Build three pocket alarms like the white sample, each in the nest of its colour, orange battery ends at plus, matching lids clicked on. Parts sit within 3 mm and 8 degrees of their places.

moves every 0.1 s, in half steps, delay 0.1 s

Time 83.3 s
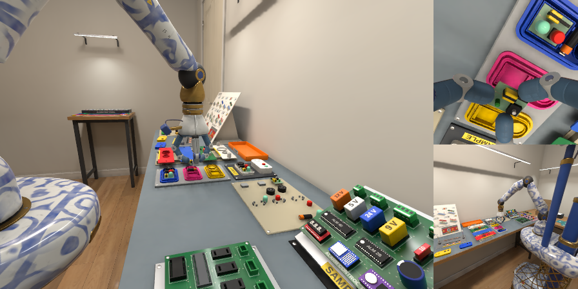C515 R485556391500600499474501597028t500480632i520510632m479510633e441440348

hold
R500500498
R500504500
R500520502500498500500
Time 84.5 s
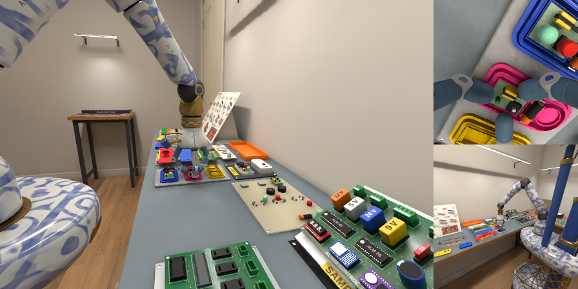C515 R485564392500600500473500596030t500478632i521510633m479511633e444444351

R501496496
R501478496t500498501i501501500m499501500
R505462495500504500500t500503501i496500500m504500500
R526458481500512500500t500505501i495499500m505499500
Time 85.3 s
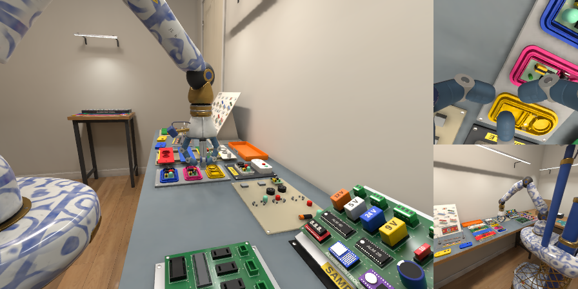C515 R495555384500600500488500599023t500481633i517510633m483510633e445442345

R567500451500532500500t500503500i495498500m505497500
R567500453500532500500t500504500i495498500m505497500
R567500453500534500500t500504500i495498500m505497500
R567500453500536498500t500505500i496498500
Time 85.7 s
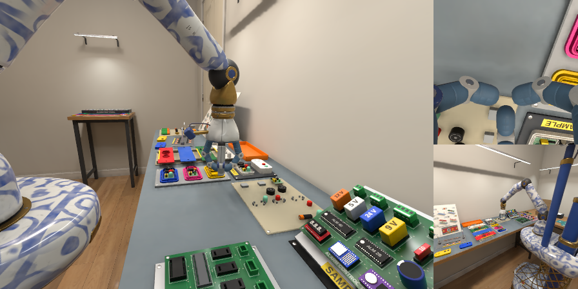C515 R510555374499600500512500599011t500486633i512507633m489506633e452445343

R565500452500536498500t500501499i498499499m502499498
R565498454500536500500t500503498i496497497m504498497
R567500453498536500500t500501500i499499500m500500499
R567500453498534498500m499500501e533530499
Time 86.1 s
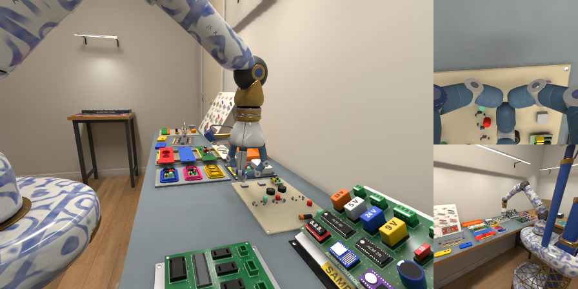C515 R524555363499600500539500592003t500489632i508505631m493504631e460451341

R565500452500534498500e533532497
R565498452500532500500
R567500453500530500500
R567504455500528498500
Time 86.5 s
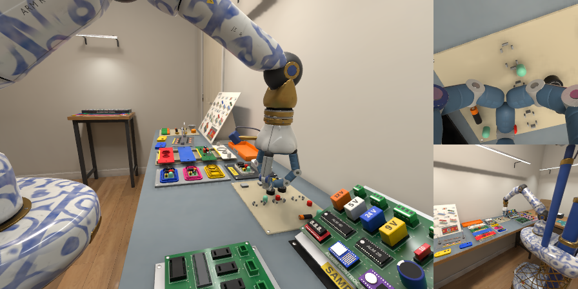C515 R539555353499600500560501580004t500490633i508505633m491504632e468459339

R562508456500524498500
R546520467500520498500
R527528479500514498500
R512520492
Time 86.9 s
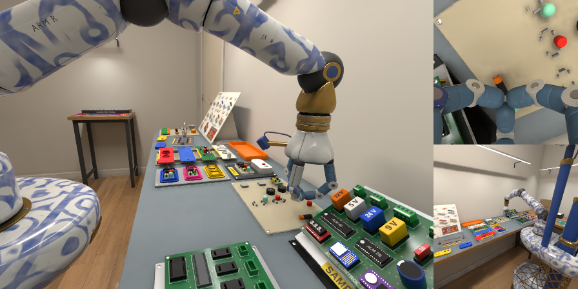C515 R550559345500600500573500568004t500490633i508505633m491505632e475467337

R505508497500502500500
R500500500
hold
R500500500
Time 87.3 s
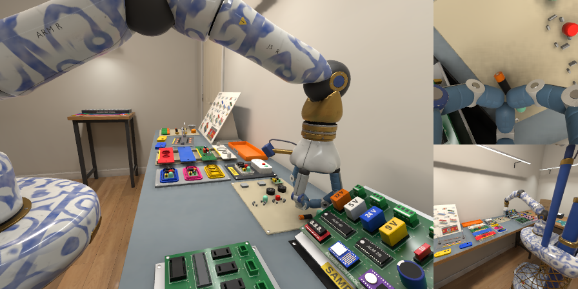C515 R551560344500600500574500567004t500490633i508505633m491504632e476468336

R499516496
R500532492
R499530494
R498522498
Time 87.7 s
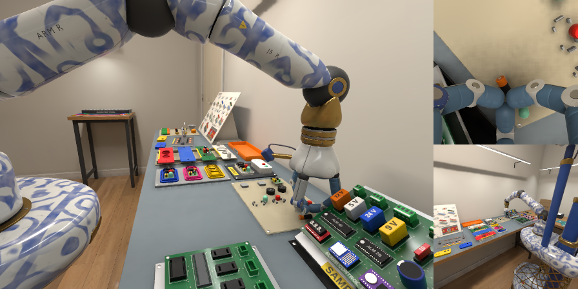C515 R551565343500600500574500567004t500490633i508505633m491505632e477470336

R495510503
R490506508
R487506512t500500501m500501501
R485506513m499501501
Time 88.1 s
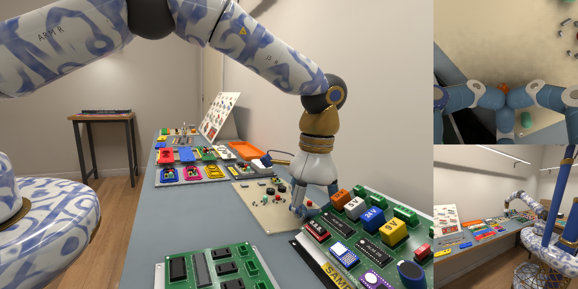C515 R550566344500600500574500567002t500491631i508505633m492504631e476469337

R483504513t500499502m499501502
R485504513m498501502
R487504512500500500500t500497503
R488502510m498501503
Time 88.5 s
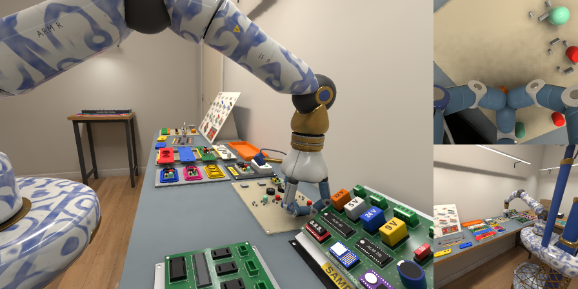C515 R547566347500600500574500567002t500492631i508505633m492505632e474467338

R491490504
R498476502500494500500t500497503
R500474500500466500500t500499500m499500500
R498478500500436500500t500499499i502501500m499501499
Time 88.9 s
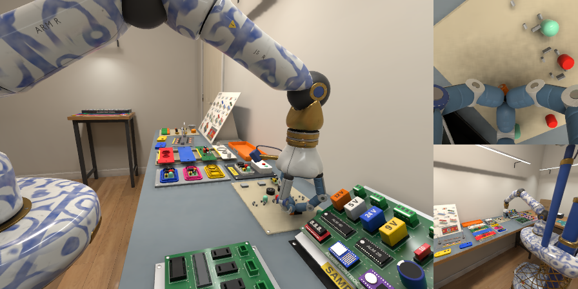C515 R546563348500600500571500570005t500489634i508505633m491506634e473464338

R498484498498422500500t500494499i507504500m494503499
R498488500498418500500t500493499i507504500m494504499
R498490502500418500500
R496490499500418500500
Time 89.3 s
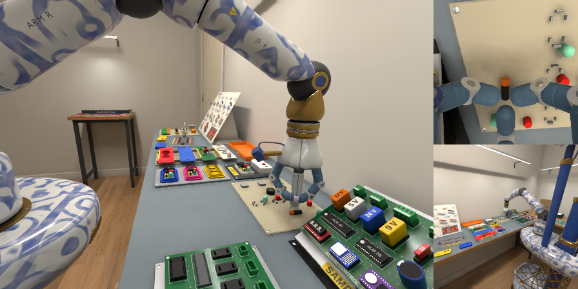C515 R545560348500600500520500598017t500483633i514508633m486508633e473462333

R494494499498418500500e499492487
R492498500498420500500m499500500
R494504501500422502500
R496508499500430502500
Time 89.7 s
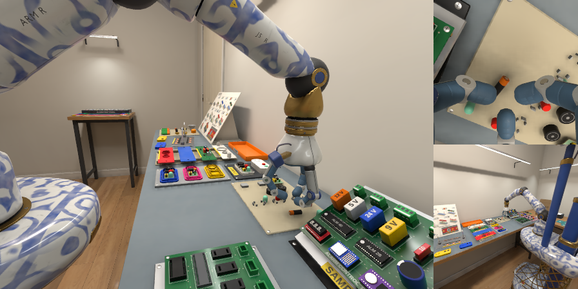C515 R544559348500600500460500592020t500482632i515509633m484509633e473461330

R498508500500458500500
R500502502500486498500
R500500500
hold
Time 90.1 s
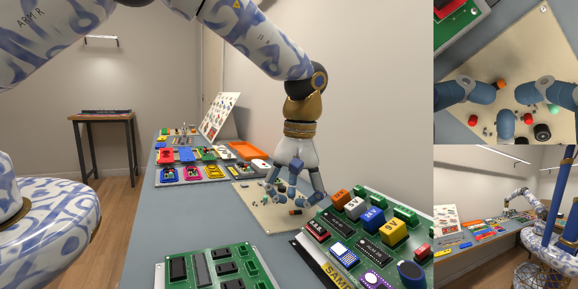C515 R544560348500600500438500578021t500481632i515509633m484509633e473461328

hold
hold
R505516497500498500500
R509532496500496500500
R507536497500496500500
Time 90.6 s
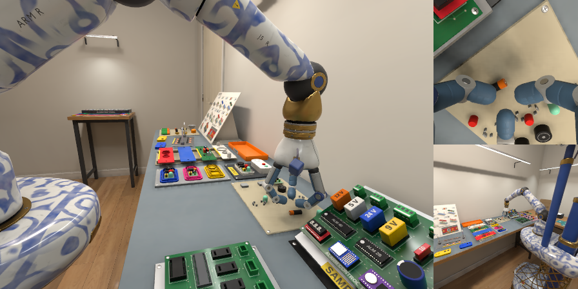C515 R544562347500600500437500578021t500481632i515509633m484509633e475463328

R502528498t500503500i497499500m503499500
R500516500t500505500i495497500m504498500
Rt500505500m504497500
Rt500504500i495497500m504497500
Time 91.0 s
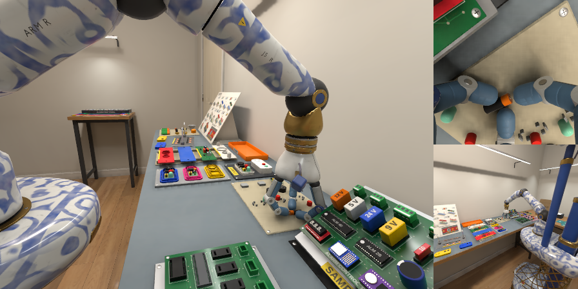C515 R545568347500600500436500577014t500485633i512507633m487508633e476465328

Rt500504500i495497500m504497500
Rt500499500i498499500m501500500
Rt500501498i497498497m503499497
Rm503498497
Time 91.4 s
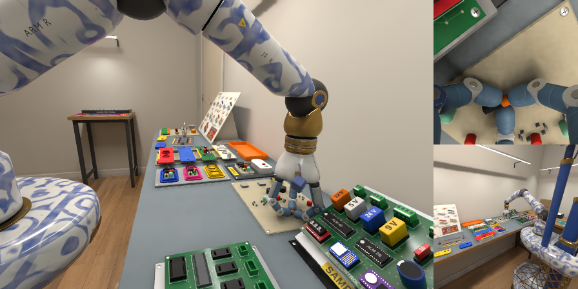C515 R545568347500600500436500577009t500487633i509505634m489507633e476465328

R500496500t500503498i497498497m504497497
R498480500t500503499i498499499m503497499
R498458502500506500500
R487440516500532500500i499500500m502497499
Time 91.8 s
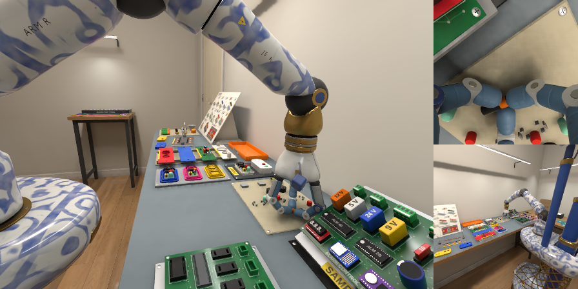C515 R545565347500600500437500577007t500487632i508505632m490506633e474463328

R474432536500560500500m502497498
R460448553500578502500
R455472560502584502500i498499499
R455490560502586500500t500503498
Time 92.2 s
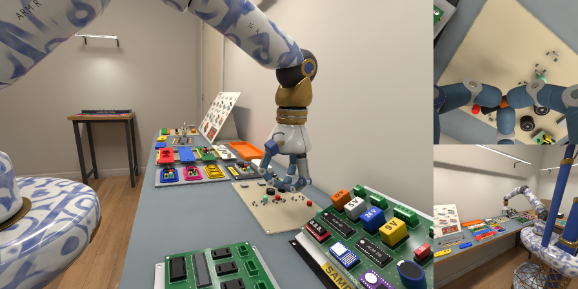C515 R539553356500600500478500598007t500487633i509505632m490506633e467455335

R457496559502588500500m503496497
R458498557502588502500e467490550
R460500555502588502500
R460500553500586502500
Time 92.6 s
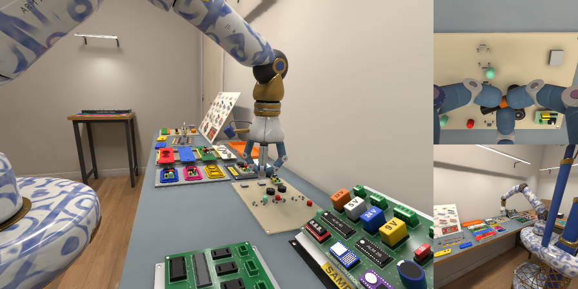C515 R529552368500600500542500591007t500487632i508505632m489506633e459452346

R461500551500586502500
R461500551500588500500
R460500553502588500500
R458500555502586500500
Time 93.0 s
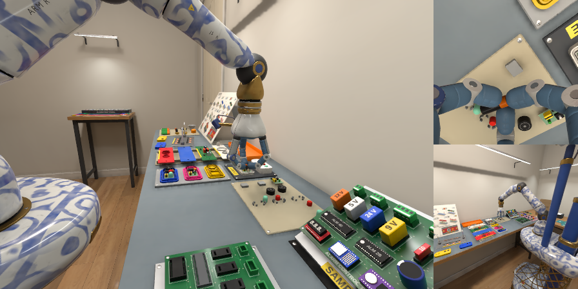C515 R521552379500600500589500546007t500487632i508505632m489506633e453452354

R458498555502588500500
R456498556500588500500
R455500558500588502500
R452502564502586500500
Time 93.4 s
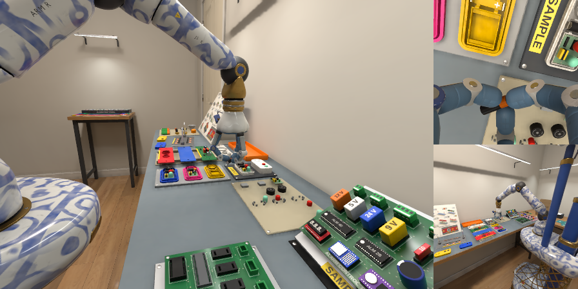C515 R511552392500600500598500482007t500487632i508505632m489506633e445452363

R452506566502582500500
R461518549500566500500e467518542
R477526530500544500500
R489520512500522500500
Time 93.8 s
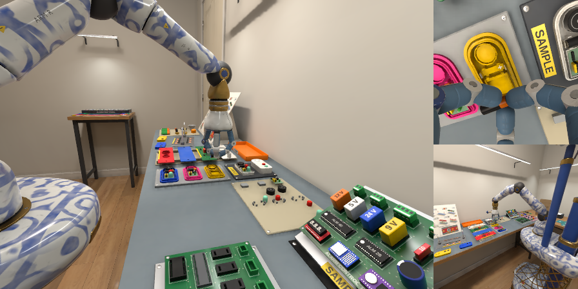C515 R503555403500600500575500434007t500487632i508505632m489506633e438455371

Ri500499500
R500500500m502497498
R500500500502500500500
R500500500
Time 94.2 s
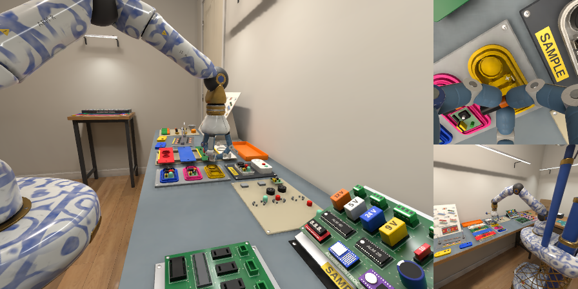C515 R502557404500600500571500429007t500487632i509504633m489506633e438455371

R500498500500500500500
hold
R500502500
R504520501500498500500
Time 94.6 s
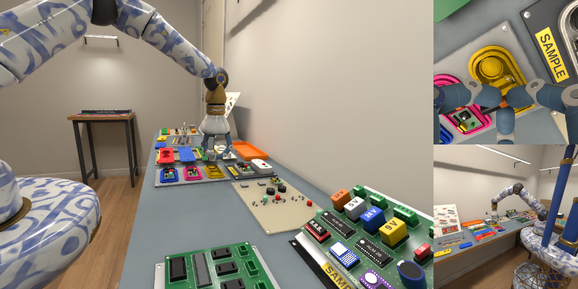C515 R502556404500600500571500429007t500487632i509504633m489506633e438455371

R506536501
R506534501
R502524498
R502512498
